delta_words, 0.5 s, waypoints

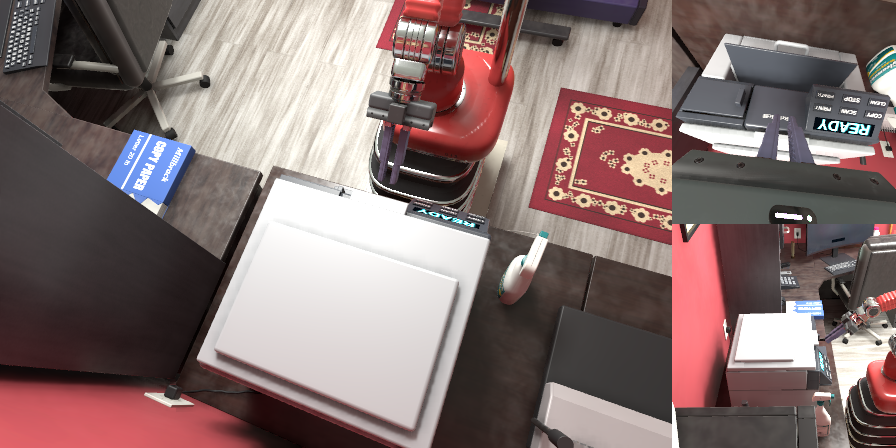R -37 926 448, -25 69 -68, 93 -1 -36, 15. Camera 1252, -15 93 35, 99 16 0

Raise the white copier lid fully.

R left 13 down 3 near 42 tipnear 2 tipleft 1
